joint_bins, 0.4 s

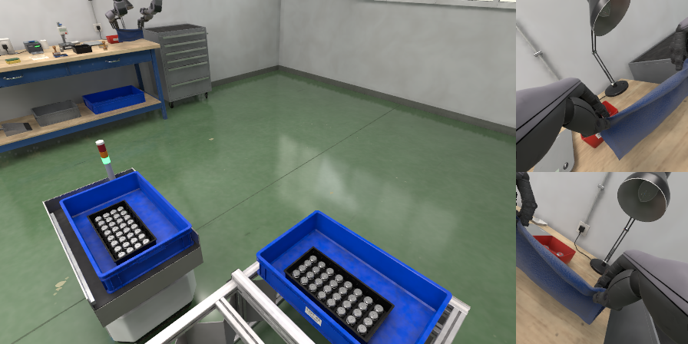R joints 19 -9 64 21 -30 -26, 632 -117 537, 30 23 -93, 92 21 34, 5, tips 15 37 125, 21 56 127, 5 57 125, -11 48 121, -29 50 109. L joints 18 -9 69 21 -35 -25, 632 118 557, 29 -25 -92, -91 22 -35, 1, tips 15 -40 125, 21 -56 127, 5 -55 126, -12 -56 120, -28 -48 110. Torso joints 767. Base. Camera -3012 1079 1046, 65 -51 -56, -62 -78 0

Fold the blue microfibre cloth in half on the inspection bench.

132 128 122 125 132 130 0 128 128 128 128 128 128 128 128 128 128 128 128 128 128 128 132 128 123 126 129 131 0 128 128 128 128 128 128 128 128 128 128 128 128 128 128 128 128 128 128 128
